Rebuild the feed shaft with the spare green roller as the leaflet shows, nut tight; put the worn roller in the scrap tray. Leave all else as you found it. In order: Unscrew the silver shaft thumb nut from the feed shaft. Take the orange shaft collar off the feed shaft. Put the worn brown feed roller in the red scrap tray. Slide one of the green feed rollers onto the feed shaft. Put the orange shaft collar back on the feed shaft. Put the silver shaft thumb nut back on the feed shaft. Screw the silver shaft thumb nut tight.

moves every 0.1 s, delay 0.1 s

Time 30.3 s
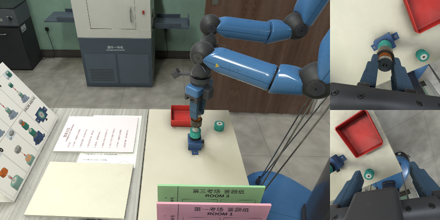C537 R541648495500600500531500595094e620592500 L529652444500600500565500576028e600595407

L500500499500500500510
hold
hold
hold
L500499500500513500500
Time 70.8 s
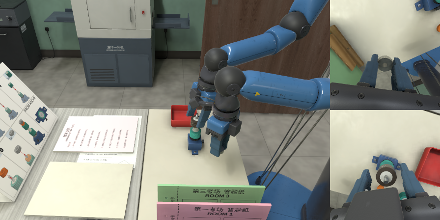C537 R527659443477597489457500590060e611586483 L540648396500600500565500576029e619597399

R501502500
hold
R500500500500500500460
R500500500500500500460
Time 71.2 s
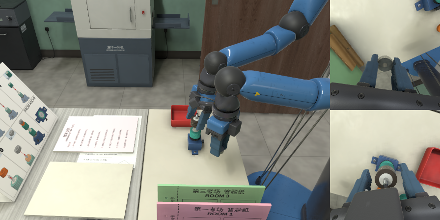C537 R527661443477597489457500590060e611586483 L540648396500600500565500576029e619597399

R500499500500500500460
hold
R500500500500500500460
R500500500500500500460
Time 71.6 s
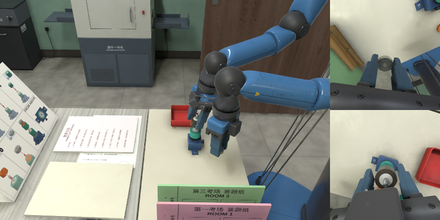C537 R527661443477597489457500590042e611586483 L540648396500600500565500576029e619597399

R501500500500500500490
R501500500500500500490
R500500500500500500490
hold
